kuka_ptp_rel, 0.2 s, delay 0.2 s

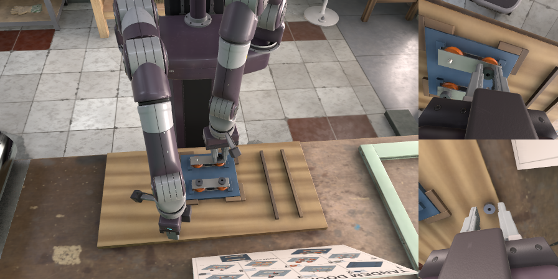R joints -9 63 16 57 1 44 -71, 570 -109 49, -1 1 -100, 98 -19 -1, 36. L joints -28 29 40 99 0 13 -146, 355 35 63, 0 0 -100, -12 99 0, 20. Torso joints 774. Base. Camera 938 -75 899, -61 8 -79, 10 100 3

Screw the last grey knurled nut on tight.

L: PTP_REL {A1 -0.16, A2 -0.17, A3 0.21, A4 0.03, A5 -1.27, A6 -0.34, A7 25.51}
L: GRIP(35.4)
